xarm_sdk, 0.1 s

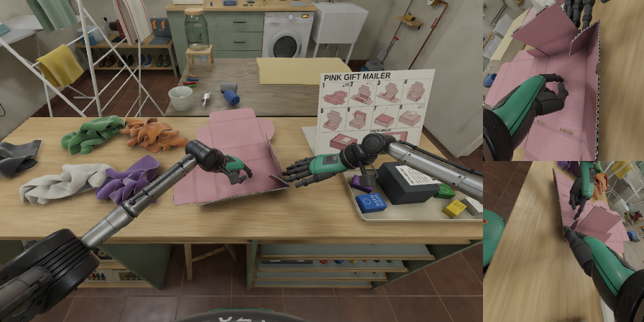R 462 -236 48, -3 -8 -100, 36 93 -9, 28, tips 55 104 75, 27 140 101, 2 153 102, -18 145 97, -40 123 85. L 502 27 13, -5 4 -100, -72 69 7, 0, tips 33 -78 95, 29 -114 120, 6 -40 64, -10 -37 59, -22 -38 54. Base. Head 0 46. Camera 92 1 572, 68 0 -73, 0 -100 0
right.set_servo_cartesian([462.1, -235.6, 47.8, -175.0, 0.3, 158.7])
right.set_gripper_position(248)
right.move_thumb(55.4, 103.7, 74.9)
right.move_index(26.9, 139.8, 101.5)
right.move_middle(2.4, 153.5, 102.4)
right.move_ring(-17.9, 144.9, 97.4)
right.move_little(-40.3, 122.8, 85.4)
left.set_servo_cartesian([501.8, 26.7, 13.0, 176.2, -0.4, -134.0])
left.set_gripper_position(0)
left.move_thumb(33.2, -77.9, 94.5)
left.move_index(29.2, -114.5, 119.6)
left.move_middle(5.5, -40.2, 63.8)
left.move_ring(-9.6, -37.4, 58.7)
left.move_little(-22.1, -37.5, 54.2)
base.move(0.0, 0.0, 0.0)
head.move(0.0, 45.7)

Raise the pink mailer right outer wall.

right.set_servo_cartesian([429.4, -264.7, 38.6, -178.0, 0.5, 149.4])
right.set_gripper_position(269)
right.move_thumb(55.5, 103.7, 74.2)
right.move_index(25.9, 143.7, 96.5)
right.move_middle(7.2, 158.0, 96.1)
right.move_ring(-17.9, 145.0, 97.3)
right.move_little(-40.1, 122.2, 86.0)
left.set_servo_cartesian([493.2, 29.4, -1.0, 172.3, -0.2, -135.1])
left.move_thumb(33.1, -78.1, 94.3)
left.move_index(30.7, -88.7, 126.4)
left.move_middle(5.5, -39.8, 63.9)
left.move_ring(-9.6, -37.5, 58.6)
left.move_little(-21.9, -37.4, 54.8)
base.move(-0.1, 0.1, 0.0)
head.move(0.2, 45.7)
